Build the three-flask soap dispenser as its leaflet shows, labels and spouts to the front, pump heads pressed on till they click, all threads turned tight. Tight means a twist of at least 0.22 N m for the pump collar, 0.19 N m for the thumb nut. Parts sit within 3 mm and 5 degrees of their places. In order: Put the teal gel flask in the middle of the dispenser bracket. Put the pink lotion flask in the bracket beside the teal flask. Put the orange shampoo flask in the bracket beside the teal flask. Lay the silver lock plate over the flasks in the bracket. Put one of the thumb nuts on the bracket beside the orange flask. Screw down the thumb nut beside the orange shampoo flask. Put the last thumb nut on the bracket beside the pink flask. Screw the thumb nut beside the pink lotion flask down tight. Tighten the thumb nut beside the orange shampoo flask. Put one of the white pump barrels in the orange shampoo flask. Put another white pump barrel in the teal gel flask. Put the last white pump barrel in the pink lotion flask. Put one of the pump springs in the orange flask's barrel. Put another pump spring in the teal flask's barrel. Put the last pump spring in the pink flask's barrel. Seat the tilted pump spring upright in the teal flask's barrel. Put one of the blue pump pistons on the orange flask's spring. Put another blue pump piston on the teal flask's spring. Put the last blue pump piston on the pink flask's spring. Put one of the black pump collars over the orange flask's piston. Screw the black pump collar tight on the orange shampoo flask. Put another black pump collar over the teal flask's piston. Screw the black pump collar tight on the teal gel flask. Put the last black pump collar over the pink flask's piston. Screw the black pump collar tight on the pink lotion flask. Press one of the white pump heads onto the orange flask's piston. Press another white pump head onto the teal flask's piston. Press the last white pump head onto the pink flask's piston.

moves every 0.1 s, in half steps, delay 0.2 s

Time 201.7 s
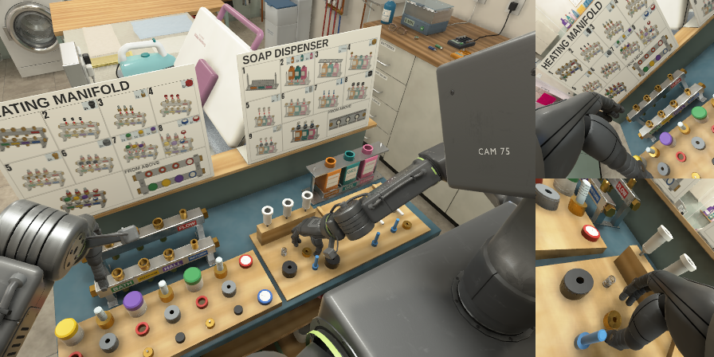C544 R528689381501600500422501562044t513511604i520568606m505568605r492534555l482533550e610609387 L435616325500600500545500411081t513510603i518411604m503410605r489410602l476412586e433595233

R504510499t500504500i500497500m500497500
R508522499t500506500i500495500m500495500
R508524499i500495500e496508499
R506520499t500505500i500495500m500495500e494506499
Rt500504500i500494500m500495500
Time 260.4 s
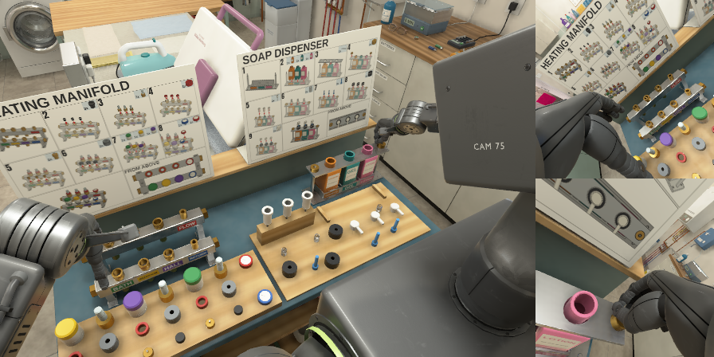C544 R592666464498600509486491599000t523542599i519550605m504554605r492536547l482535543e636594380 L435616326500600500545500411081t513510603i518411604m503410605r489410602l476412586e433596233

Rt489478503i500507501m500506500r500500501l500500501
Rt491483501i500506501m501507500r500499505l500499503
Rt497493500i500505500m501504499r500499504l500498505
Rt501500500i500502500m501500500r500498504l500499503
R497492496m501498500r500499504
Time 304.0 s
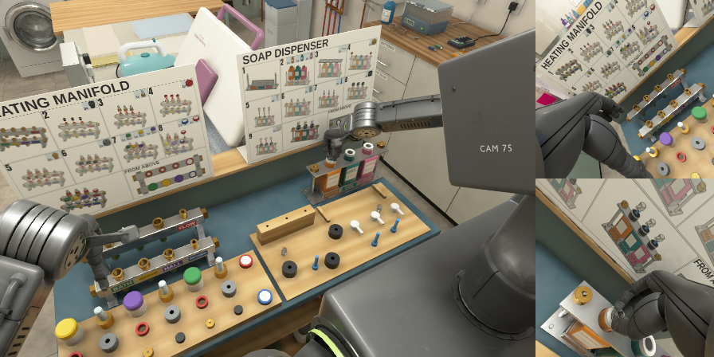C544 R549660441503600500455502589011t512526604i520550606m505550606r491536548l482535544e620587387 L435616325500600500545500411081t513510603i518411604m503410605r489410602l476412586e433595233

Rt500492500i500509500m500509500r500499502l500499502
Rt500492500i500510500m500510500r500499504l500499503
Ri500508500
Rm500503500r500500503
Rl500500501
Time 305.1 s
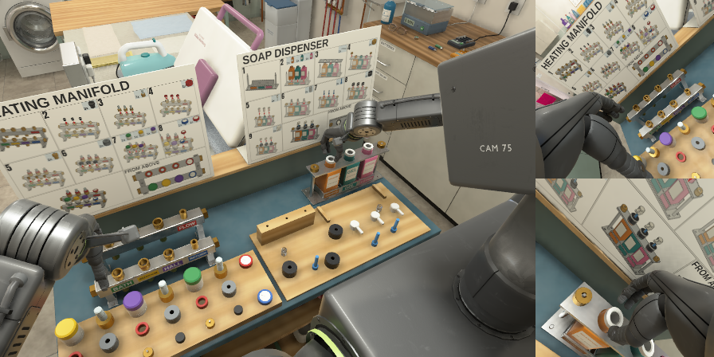C544 R549658441502600500454502589032t512517604i520561606m505562606r492534554l481533548e620586386 L435616325500600500545500411081t513510603i518411604m503410605r489410602l476412586e433595233

R444530402500474500500r500499501
R441540398500474500500l501500501
R441542396498474502500e471520509
R443542396498474502500e465520510 Le500500502
R443542396498476502500l500499501e463524512
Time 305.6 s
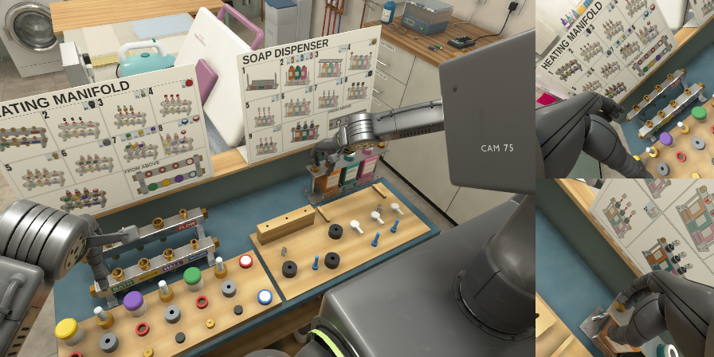C544 R539660424502600500439501580032t513517604i520561606m505562606r492534556l482533549e619586387 L435616325500600500545500411081t513510603i518411604m503410605r489410602l476412586e433595233

R443542396498476502500e455530511
R443544396498476502500e451536510
R443544398500474502500e447538508
R444542400500474502500e438540506
R448546405500476502500
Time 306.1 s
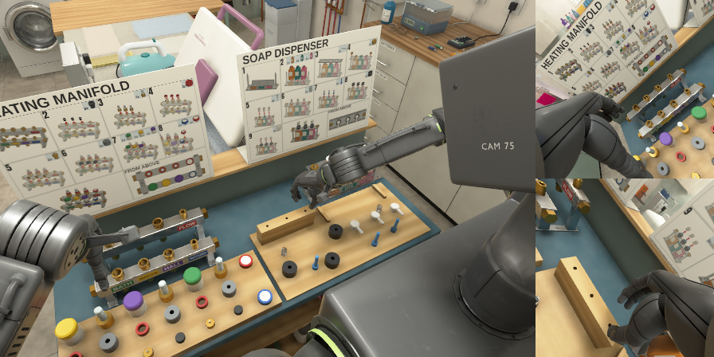C544 R524671399501600500424501565032t513517604i520561606m505562606r492533556l482532550e608594389 L435616325500600500545500411081t513510603i518411604m503410605r489410602l476412586e433595233

R455552418498476502500
R468556440498480502500
R482554464500484502500
R495542483500488502500
R501524494
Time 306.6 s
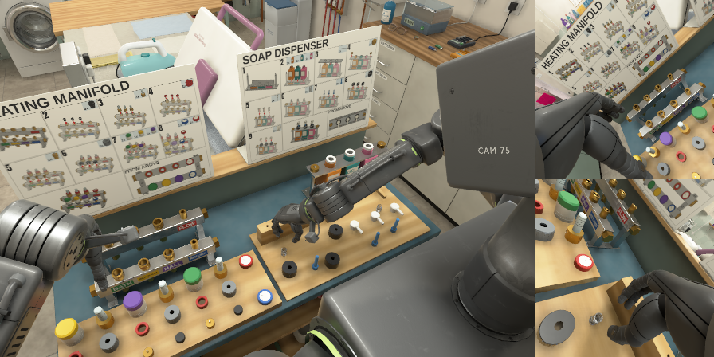C544 R514681382500600500415500552032t513517604i520561606m505562606r492533556l482532550e599602390 L435616325500600500545500411081t513510603i518411604m503410605r489410602l476412586e433595233

hold
hold
hold
hold
hold
R504498501
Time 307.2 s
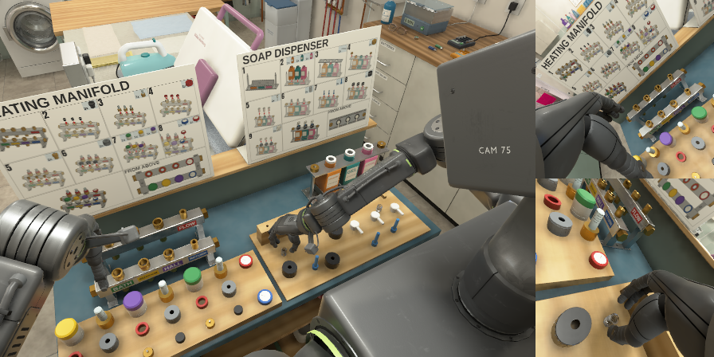C544 R513687380500600500412500547032t513517604i520561606m505562606r492533556l482532550e597606389 L435616325500600500545500411081t513510603i518411604m503410605r489410602l476412586e433595233

hold
hold
hold
R504510501t500503500i500496500m500497500
R504522501t500508500i500491500m500491500
R504526501t500512500i500488500m500488500
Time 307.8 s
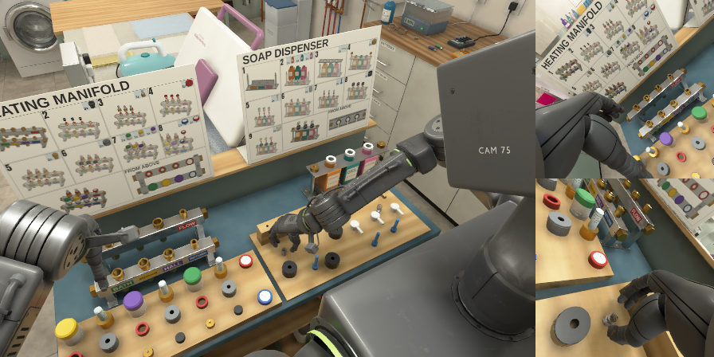C544 R513687381500600500412500547032t513517604i520561606m505562606r492533556l482532550e598606389 L435616325500600500545500411081t513510603i518411604m503410605r489410602l476412586e433595233

R504520501t500510500i500494500m500494500e491510497
R504512499500500500500t500504500i500495500m500495500
Ri500498499m500498499
Rt500503498i499495498m500497498r500500498l500501499
Ri499497499m500498499l501500498
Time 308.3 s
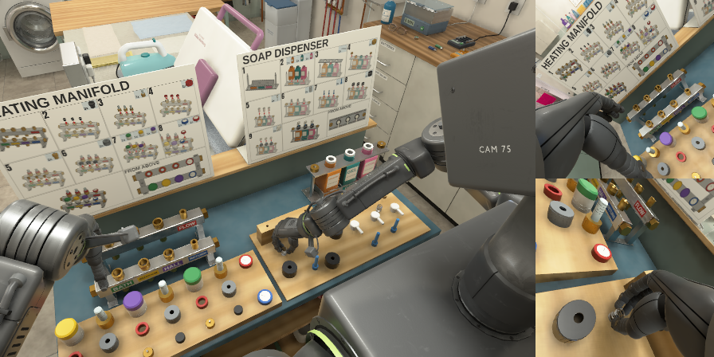C544 R514691381500600500412500547010t513528605i520551606m505551606r492533556l482532550e597608389 L435616325500600500545500411081t513510603i518411604m503410605r489410602l476412586e433595233

Rt501506499i499497500m500498500r500500497
Rl500500498
Rt501505499r500500498l500500498
R502496500i500496499m500498499r500500498
R504476501500504500500t500505498r500501498l500501498
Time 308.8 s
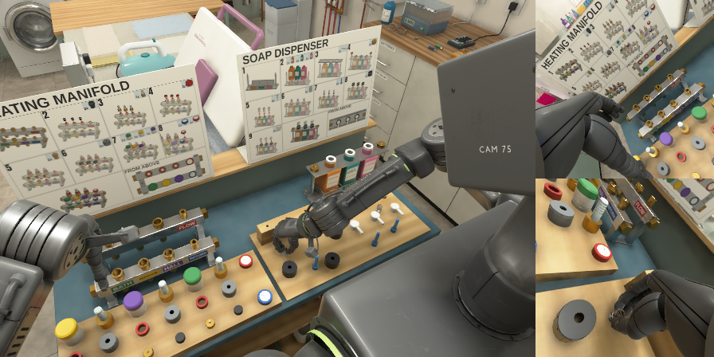C544 R514691381500600500412500547009t513528605i520550606m505549605r492533553l482533548e597608389 L435616325500600500545500411081t513510603i518411604m503410605r489410602l476412586e433595233

R509452509500508500500
R525432528500514500500r500501499
R541424552500520500500t501506498r500501499l500501499
R556430572500522500500t501507498i499496498m500497499e561438502
R566440585500522500500r500501498l500500499
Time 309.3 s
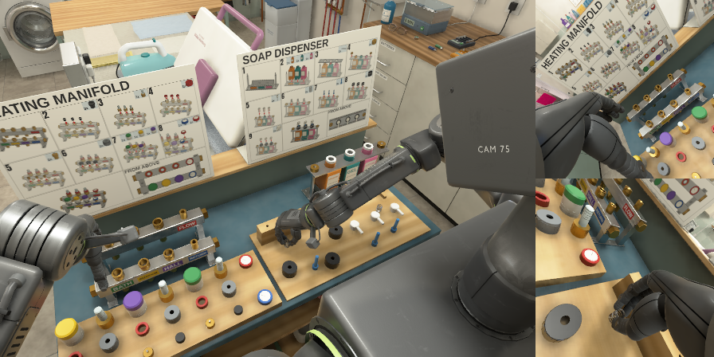C544 R516683384500600500415500552008t512528604i521549606m505549605r492534551l482534546e599604389 L435616325500600500545500411081t513510603i518411604m503410605r489410602l476412586e433595233

R573452592500522500500
R574458594500522500500
R574460594500522500500e559462487 Le499498504
R574458596500522500500
R574458596500522498500
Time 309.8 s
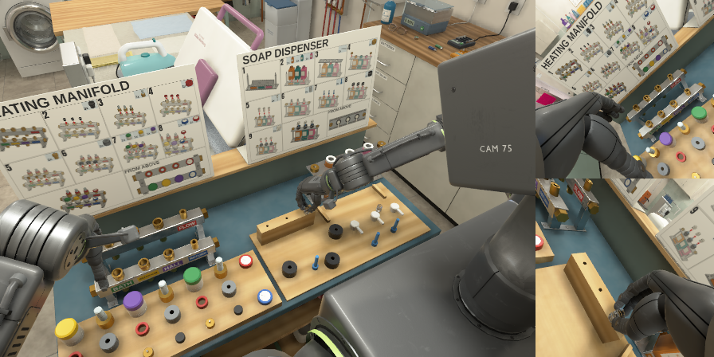C544 R530671403499600500425500566008t513528604i521549605m505549605r492535549l482534545e614593388 L435616325500600500545500411081t513510603i518411604m503410605r489410602l476412586e433595233

R574460596500522498500
R574460594500522500500
R574460594502522500500
R574460594502522500500e530498487
R574462594502522500500e521496491
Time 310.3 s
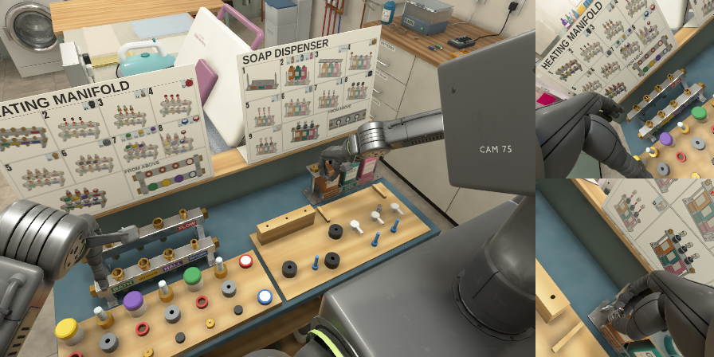C544 R546662424500600499437500578008t513528604i521549605m505549605r492535549l482534544e625587385 L435616325500600500545500411081t513510603i518411604m503410605r489410602l476412586e433595233

R573466592500522500500
R566472585500520500500
R553486567502518500500
R538500547502514500500
R522506525502510500500
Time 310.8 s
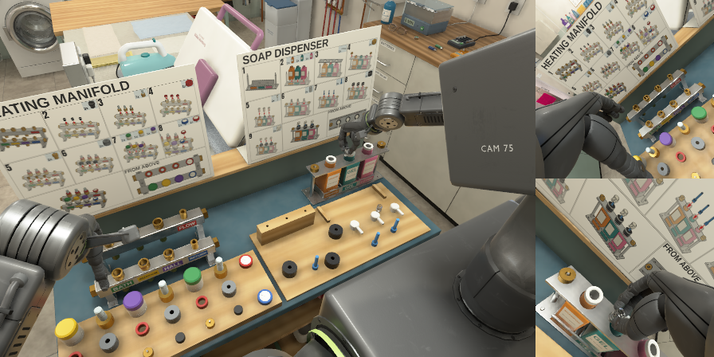C544 R562655445500600499450500587008t513528604i521549605m505549605r492535549l482534544e630585382 L435616325500600500545500411081t513510603i518411604m503410605r489410602l476412586e433595233

hold
hold
hold
hold
hold
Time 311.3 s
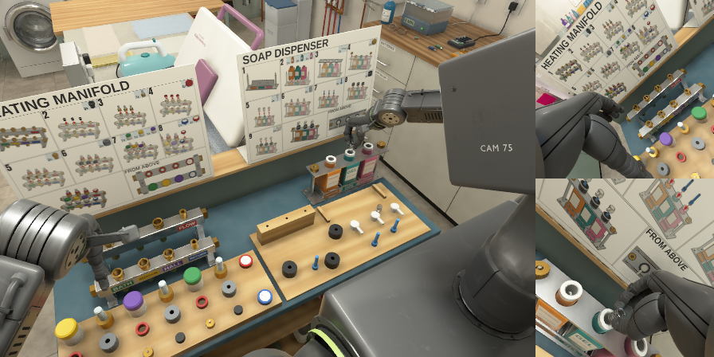C544 R565656449500600500455500589008t513528604i521549605m505549605r492535549l482534544e630586382 L435616325500600500545500411081t513510603i518411604m503410605r489410602l476412586e433595233

hold
hold
R499498496t502507499i499495499m500496499l501501499
hold
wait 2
Rt501506498i498496499m499498499
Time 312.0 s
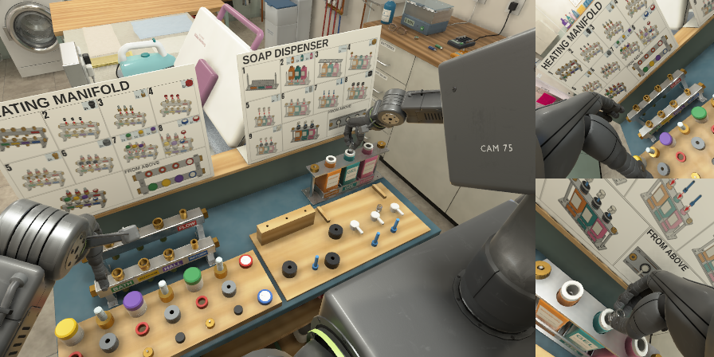C544 R565656449500600500455500589008t514528605i521549606m506548606r492535548l482535544e630586383 L435616325500600500545500411081t513510603i518411604m503410605r489410602l476412586e433595233

R502500500t500504499i499497499m499499499r500500501l500499501
R500504500497500496500t500503499r500499502l500499502
R500508502495500495500t500502499i499497499r500499503
R500512500t500506498l500499502
R500514500t501508497i499496498r499500500l500500501
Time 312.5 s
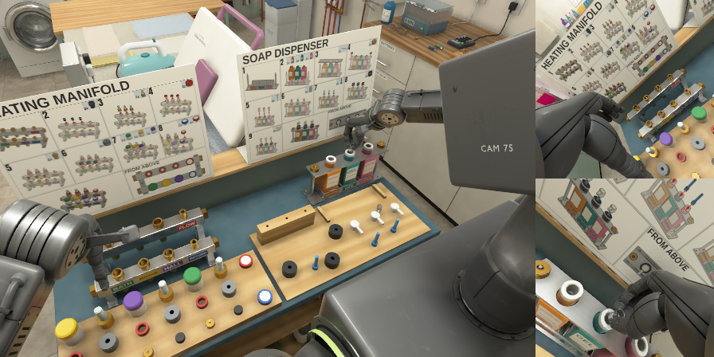C544 R565656449501600499455501589009t513527605i520549606m505548605r492535550l482534545e630586383 L435616325500600500545500411081t513510603i518411604m503410605r489410602l476412586e433595233

R500514498m500498499r500501498l500500499
R502514498t501508498i499495498
R502512498m500497499l500501498
R502508498
hold
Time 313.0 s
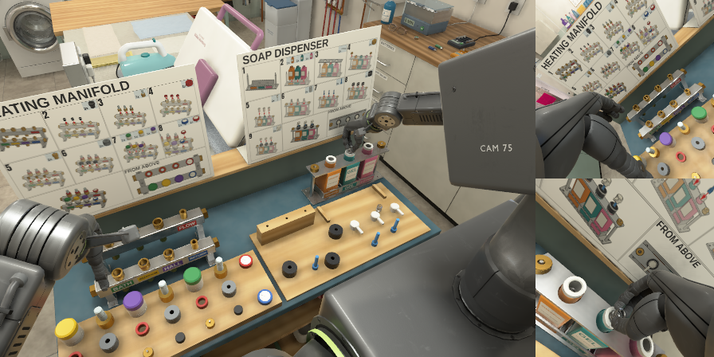C544 R565660450502600498455503589008t513528604i520549605m505549605r492535549l482534545e628587384 L435616325500600500545500411081t513510603i518411604m503410605r489410602l476412586e433595233

hold
Rt500505499i499496499m500498499r500500499
Rt500502500i500499500m500499500
Rt500499500i500501500m500501500r500500501
Rt500499500i500501500m500502500r500500501
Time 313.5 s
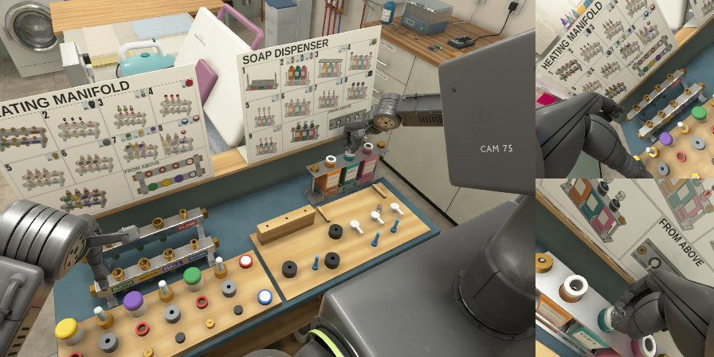C544 R565660450502600498455503589008t513528604i520550606m505549605r492535549l482535544e628588384 L435616325500600500545500411081t513510603i518411604m503410605r489410602l476412586e433595233

Rt500498500i500502500m500502500
Rt500498500i500502500m500503500
Rt500494500i500507500m500507500r500500501l500500501
Rt500491500i500513499m500510500r500500502l500499503
Ri500510500m500509500r499500503
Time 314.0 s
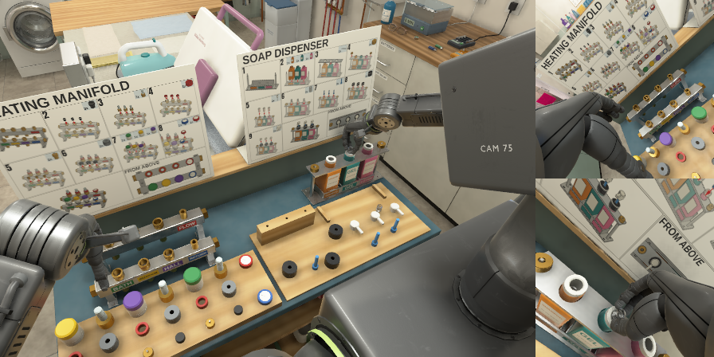C544 R565661450502600498455503589014t513525605i520552606m505552605r492535549l482535544e628588384 L435616325500600500545500411081t513510603i518411604m503410605r489410602l476412586e433595233

Ri500505500l501498503
Rr500500502l501499502
Ri500499500r500500502l501499502
R502496498
R505478493l500500501
R514464484r500499501l500500501
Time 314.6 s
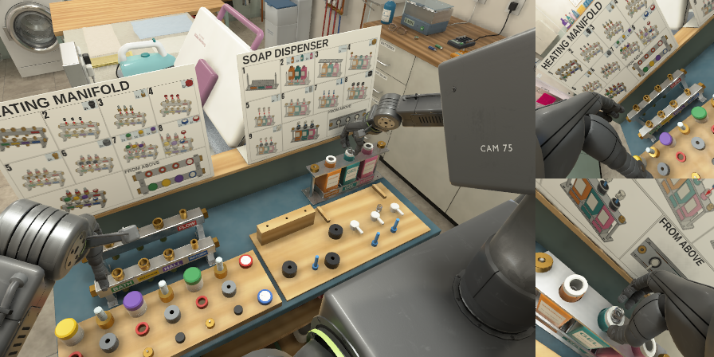C544 R565661450502600498455503589032t513517605i520562605m505562605r492535553l482533548e628588384 L435616325500600500545500411081t513510603i518411604m503410605r489410602l476412586e433595233

R532480457
R550508431500500502500e567498463
R563536411r500499501e580516453
R566550406500500502500e583532446
R571564402i499492499
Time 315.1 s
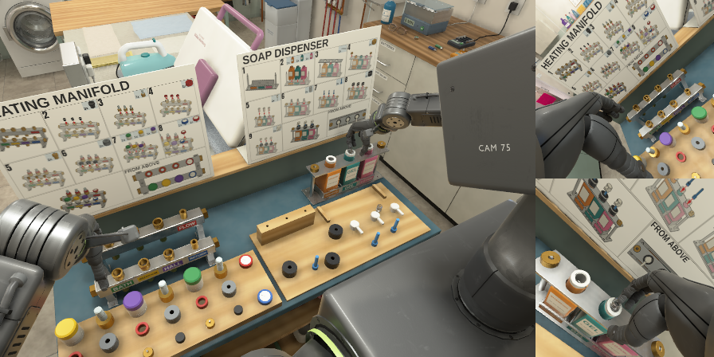C544 R571658442501600499455502590033t513517605i520563606m505562605r492534555l482533550e639587378 L435616325500600500545500411081t513510603i518411604m503410605r489410602l476412586e433595233

R575578401496500499500i498474501
R569586412i495452505
R559588424i493435513
R534574456i498487499
R513574480498500498500i501505501
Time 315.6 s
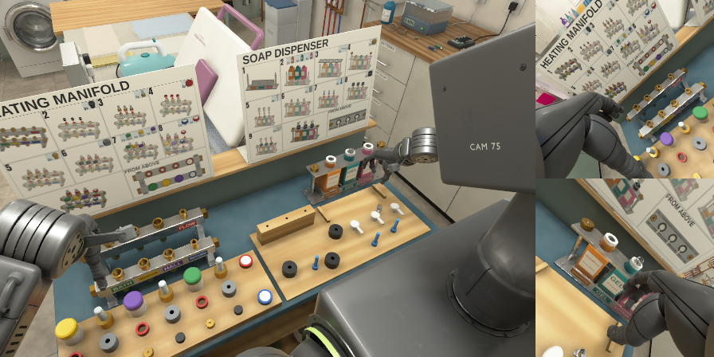C544 R583669425500600501456499590037t513517605i521570606m505562605r492533556l482533550e652593367 L435616326500600500545500411081t513510603i518411604m503410605r489410602l476412586e433596233

R501568494i501509502
R498558498500500500500
R499534496
R503514495
hold
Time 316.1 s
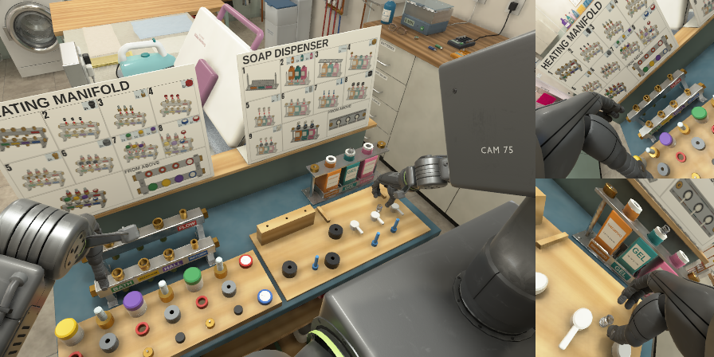C544 R587685420500600499455501590032t513517605i520561605m505562605r492533556l482533550e651598368 L435616325500600500545500411081t513510603i518411604m503410605r489410602l476412586e433595233

R502500498
hold
R500502500t499504500i500498500m501497500
R500510498t499509500i500492500m501492500
R502520498t500512500i500489500m500488500
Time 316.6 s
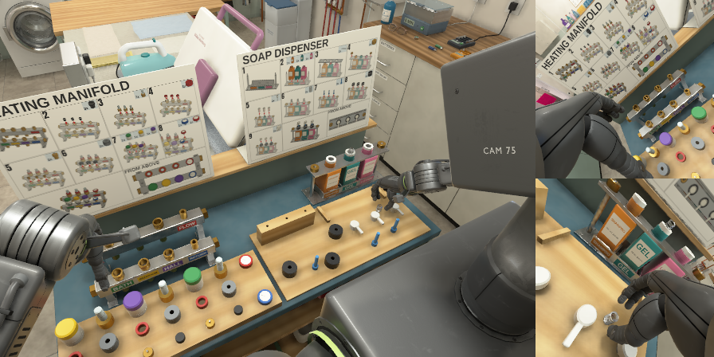C544 R587687419500600499455500590032t513517605i520561605m505562605r492533556l482533550e650599368 L435616325500600500545500411081t513510603i518411604m503410605r489410602l476412586e433595233

R502522498502500500500t500504500i500496500m500496500
R502518498t501506498i500498499m500497499r500500499l500500499
R500510498t500502500i500498500m500498500r500501500l500500501
R500504498t500502500i500499500m500498500l500501500
Rt500505499i500497500m500497499r500500498l500501499
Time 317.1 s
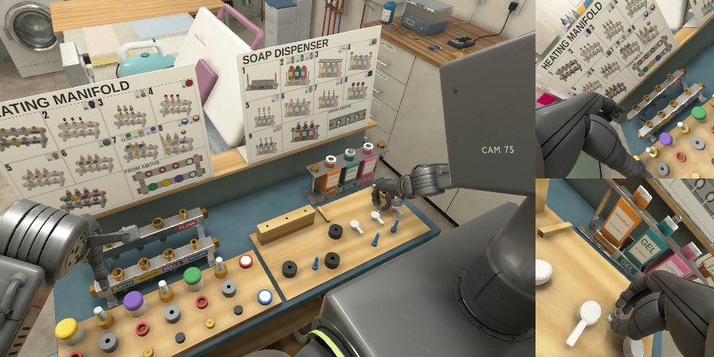C544 R587690419500600500455500590014t513527604i520553605m505553605r492533556l482533550e649600369 L435616325500600500545500411081t513510603i518411604m503410605r489410602l476412586e433595233

Rt500505498m500498499l501500498
Rt500504499l501500498
R500496500r500500498l500500498
R499476508m500498499r500500498l500500498e500484502
R498450523t500504499i499498499r500500498
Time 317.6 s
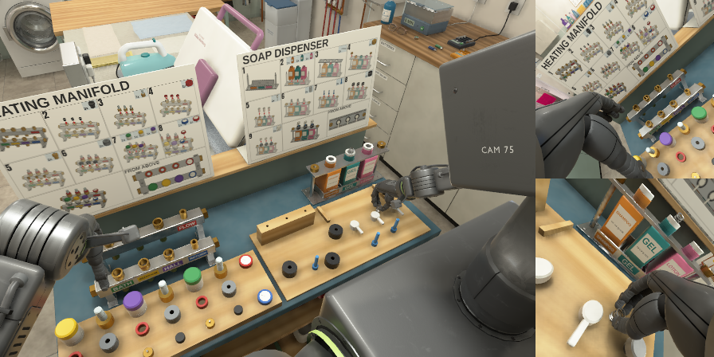C544 R587691419500600500455500589009t513529604i520551605m505551605r492534553l482533548e649601369 L435616325500600500545500411081t513510603i518411604m503410605r489410602l476412586e433595233

R493424548m500497499r500501498l500501498
R489410571t500505499e493472509
R485402585
R484400592r500501499
R484398594
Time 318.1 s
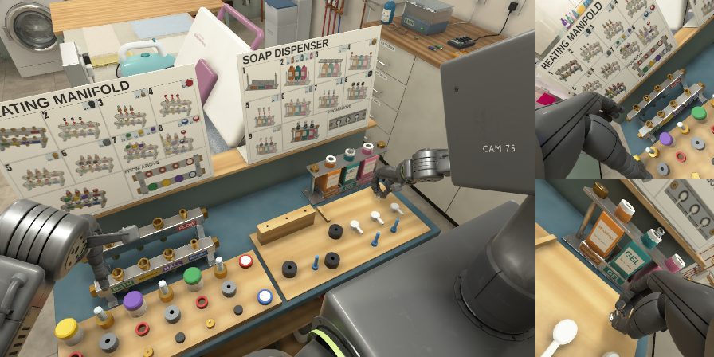C544 R586680427500600500456500590009t513529604i520551605m506551605r492534551l482534545e649596370 L435616325500600500545500411081t513510603i518411604m503410605r489410602l476412586e433595233

R484400594
R484406592t501506498i500497500
R485418585r500500499l500500499
R488460565t501507498i500496499m499497499
R492500542
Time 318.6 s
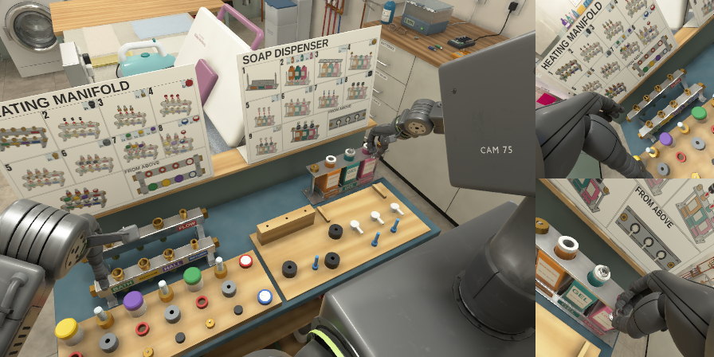C544 R582657450500600500455500589009t513530604i520551605m506551605r492535550l482534545e640589377 L435616325500600500545500411081t513510603i518411604m503410605r489410602l476412586e433595233

R499518518t500506498
R501514506
Rt500504499i499498500m500498500
hold
Rr500500501l501500501
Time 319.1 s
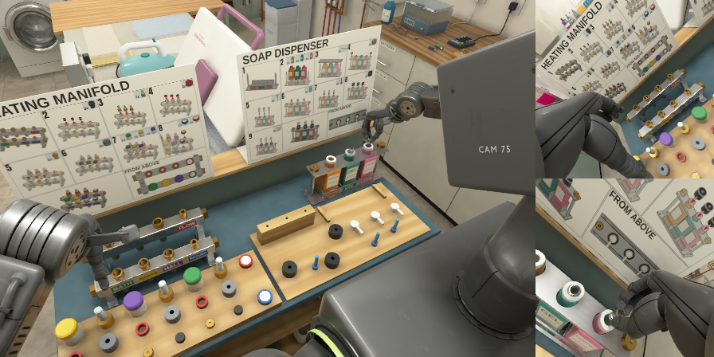C544 R581656457500600500455500589008t513530604i520550605m505550605r492535549l482534544e635589380 L435616325500600500545500411081t513510603i518411604m503410605r489410602l476412586e433595233

Ri499497499
R501502496502498500500
R501506494504498501500
R501510494
R501514496
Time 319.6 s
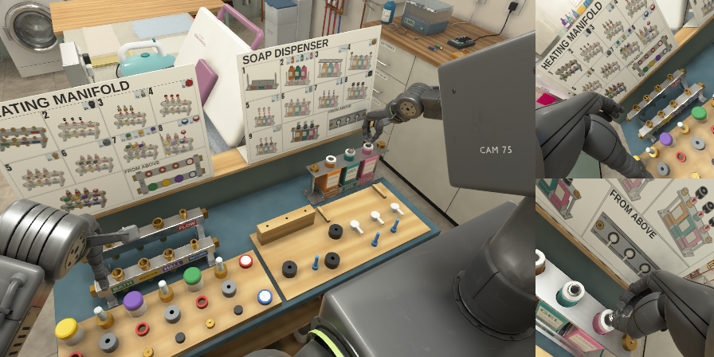C544 R580656457500600500455500589009t513529604i519551606m505551606r492535550l482534545e635589380 L435616325500600500545500411081t513510603i518411604m503410605r489410602l476412586e433595233

R502516498
R500516498e491502506
R500512498e491498506
hold
R502502498
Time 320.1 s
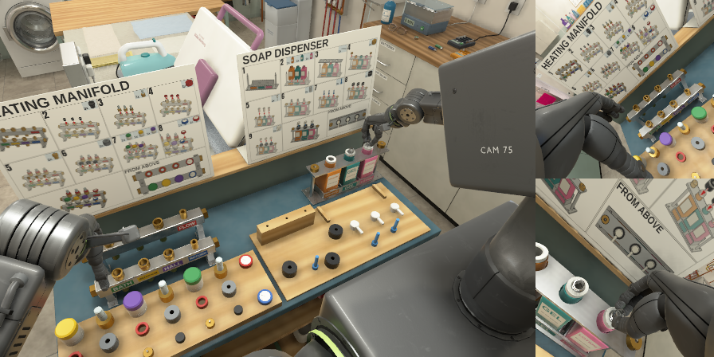C544 R581659457500600502455498589009t513529604i519551606m505550606r492535550l482534545e636591380 L435616325500600500545500411081t513510603i518411604m503410605r489410602l476412586e433595233

hold
hold
Rt500502499i500499499m500499499
Rt500501500i500499500m500499500
Rt500499500i500501500m500501500
Rt500498500i500502500m500502500
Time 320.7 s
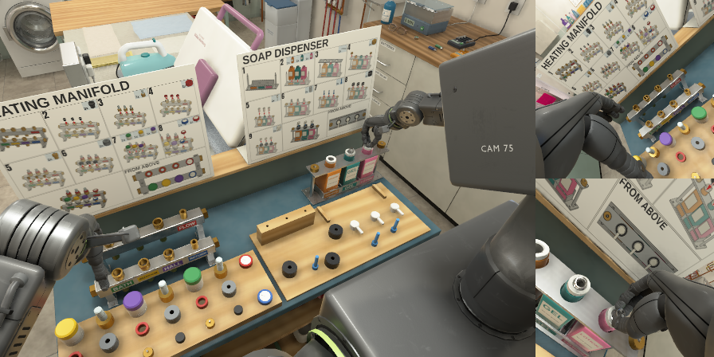C544 R581660457500600502455498589009t513529604i519551605m505550605r492535550l482534545e635590380 L435616325500600500545500411081t513510603i518411604m503410605r489410602l476412586e433595233

Rt500498500i500503500m500503500
Rt500497500i500503500m500503500
Rt500494500i500505500m500506500r500500502l500500501
Rm500504500
hold
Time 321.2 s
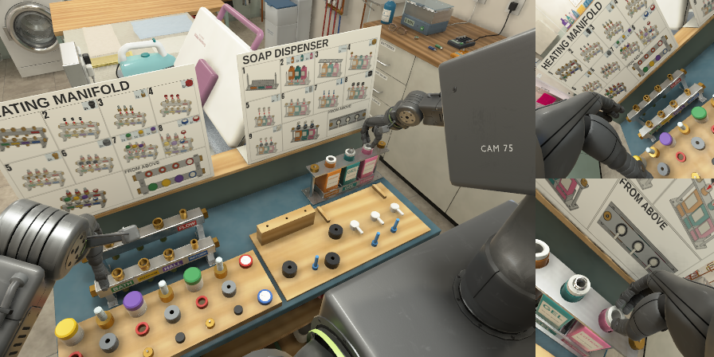C544 R581660457500600502455498589015t513526604i520554605m505553606r492535550l482534545e635590380 L435616325500600500545500411081t513510603i518411604m503410605r489410602l476412586e433595233

Rr500500502l500500501
R503484493l500500501
R506458485l500500501
R518442461r500500502l500500501
R539446425l500500501
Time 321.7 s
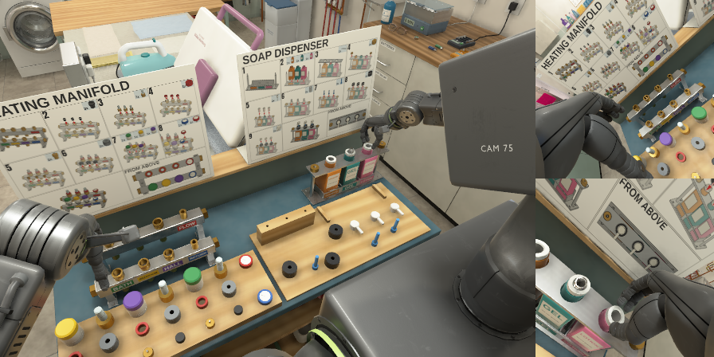C544 R581660457500600502455498589024t513521604i520558605m505557606r492535553l482534547e635590380 L435616325500600500545500411081t513510603i518411604m503410605r489410602l476412586e433595233

R548458407l500500501
R545472412r500499501l500500501
R531484438
R515494467
Rl501499502
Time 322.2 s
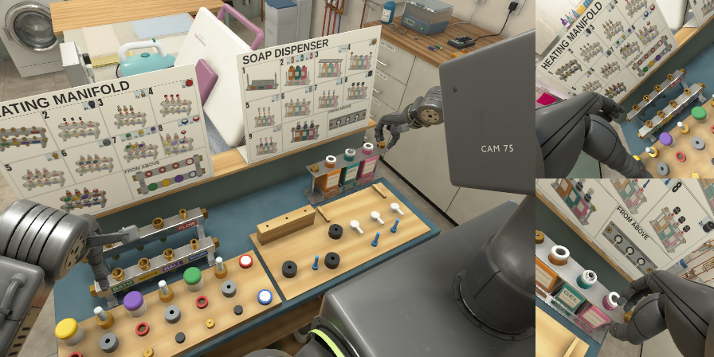C544 R588649441500600503455497589024t513521604i520558605m505557606r492534555l482534548e652589367 L436616325500600500545500411081t513510603i518411604m503410605r489410602l476412586e433595233

R501500496
Rl500499501
hold
hold
hold
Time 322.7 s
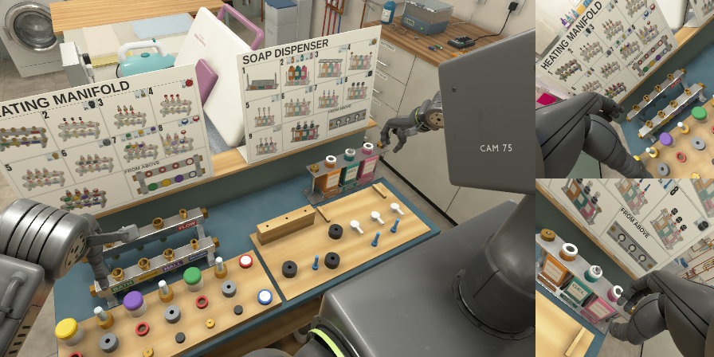C544 R589649439500600502455498589024t513521604i520558605m505557606r492534555l482533550e653589366 L435616325500600500545500411081t513510603i518411604m503410605r489410602l476412586e433595233

Rt500497501i500505501m500497498
Rt500487502i498515502m500486488
Rt500477500i495525500m500482474
Rt500473498i494525497m500484466
Rt500480497i495516496m501493471
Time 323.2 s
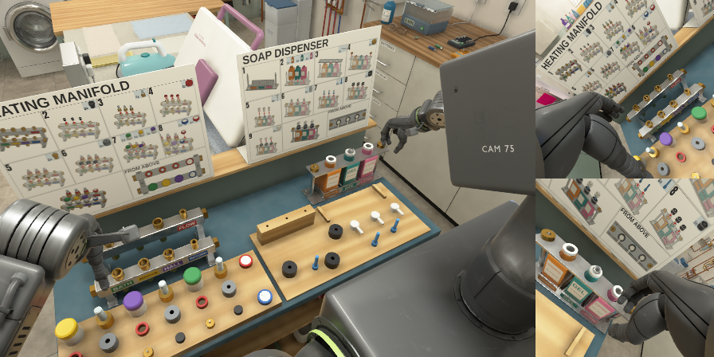C544 R589649439500600502455498589028t512517606i519564607m505552602r492534555l482533550e653589366 L435616325500600500545500411081t513510603i518411604m503410605r489410602l476412586e433595233

Rm501497486
Rm500499495
Rm500500497
hold
hold
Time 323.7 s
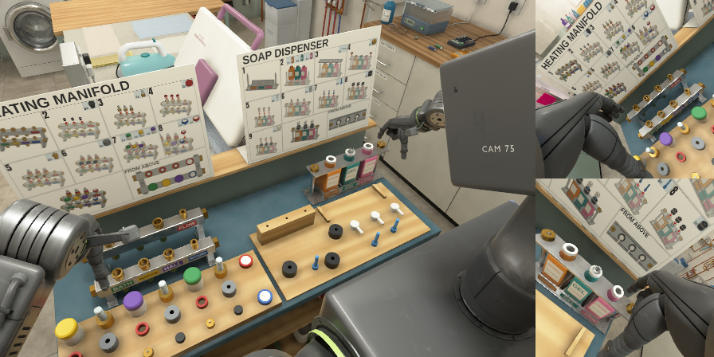C544 R589649439500600502455498589060t512490603i513589603m505536564r492534555l482533550e653589366 L435616325500600500545500411081t513510603i518411604m503410605r489410602l476412586e433595233

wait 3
R496500501500492500500t500509501i500489502
R490500504500482500500t500514501i500484502
R483502505500470500500t500515501i500483501
R477504508500462500500t500513500i500487500
R475504508500456500500t500513500i500488500
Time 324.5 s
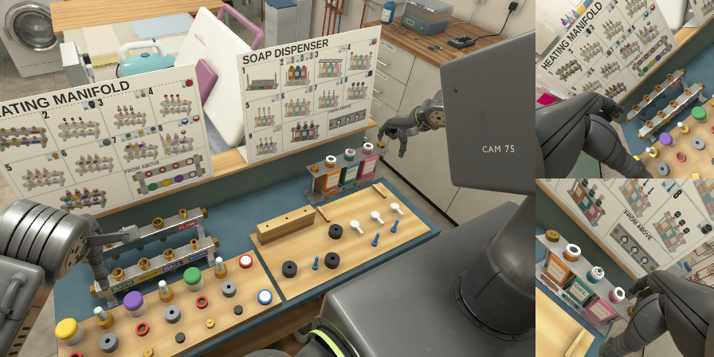C544 R588649439500600502449498586044t513500604i513576605m505536563r492534555l482533550e653589366 L435616325500600500545500411081t513510603i518411604m503410605r489410602l476412586e433595233

R473504510500456500500t500511500i500495500e472492525
R473504508500454500500t500504500i500495500
R473502510500454500500t500502500
R475502510500454500500t500499500i500499500
R475504508500454500500t500505499i500494499m500500498r500500499l500500499
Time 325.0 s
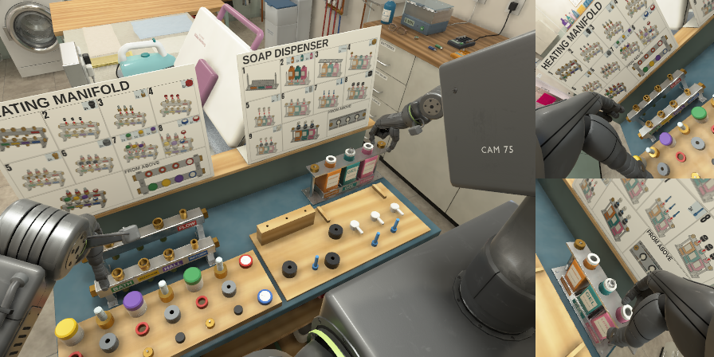C544 R583651442500600501424499565023t512515605i513563605m505536563r492534555l482533550e648588371 L435616325500600500545500411081t513510603i518411604m503410605r489410602l476412586e433595233

R473504508500454500500t500502500i500499500m500501500r499500500l501500500
R473504508500454500500t500503500i500497500m500501500
R473504510500454500500t500500501i500502500m500500501r500500501
R475504508500454500500
R473504508500456500500
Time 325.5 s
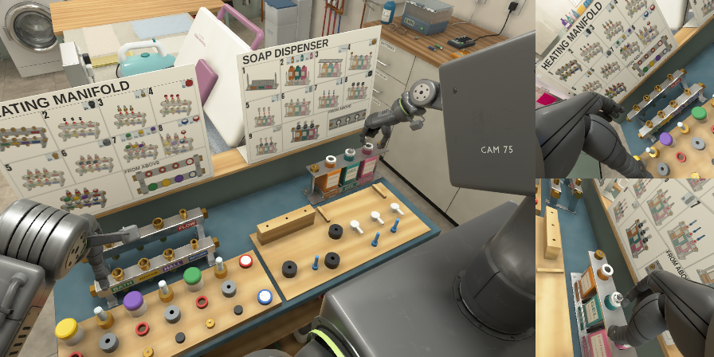C544 R577652444500600500406500534018t513517604i513560605m505537562r491534555l482533550e640591377 L435616325500600500545500411081t513510603i518411604m503410605r489410602l476412586e433595233

R473504508502456500500
R473504508502454500500t500500499
R475504508500454500500e424512530
R475504510500456500500
R475504508500458500500
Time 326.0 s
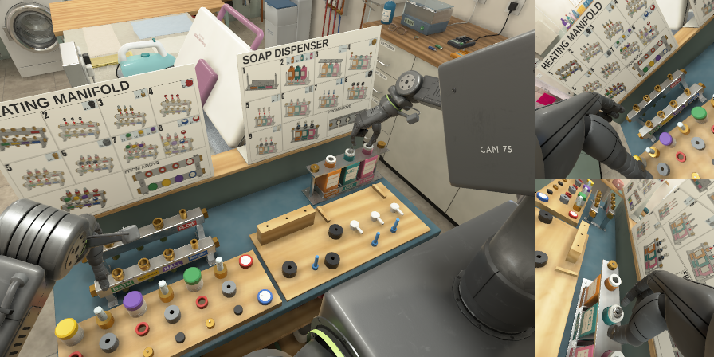C544 R570653447500600500400500496019t513517604i513561605m505537562r492534556l483533550e625595385 L435616325500600500545500411081t513510603i518411604m503410605r489410602l476412586e433595233

R479504505500466498500
R484502503500474498500
hold
R498498498502492500500
hold
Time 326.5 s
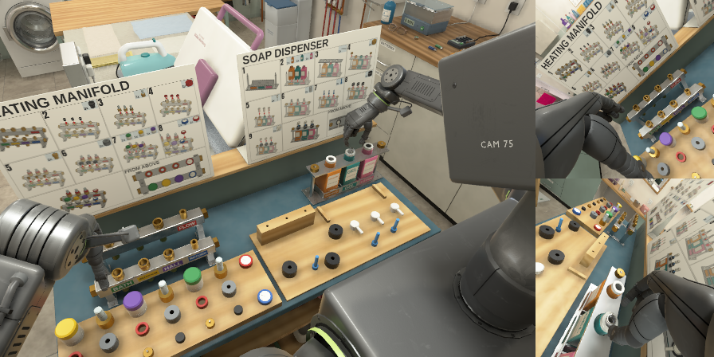C544 R566654449500600499404500473019t513517604i513561605m505537562r492534556l483533550e610598389 L435616325500600500545500411081t513510603i518411604m503410605r489410602l476412586e434595233

hold
hold
R502514500
R502528500
R504534497
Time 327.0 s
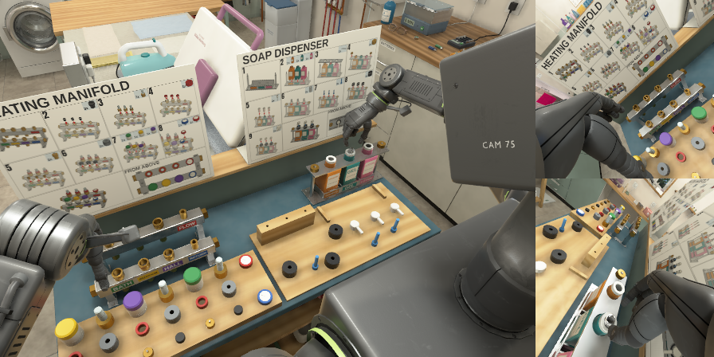C544 R566654449500600500404500471019t513517604i513561605m505537562r492534556l483533550e609598389 L435616325500600500545500411081t513510603i518411604m503410605r489410602l476412586e434595233

R504530497
R502520498
R502508498
hold
hold
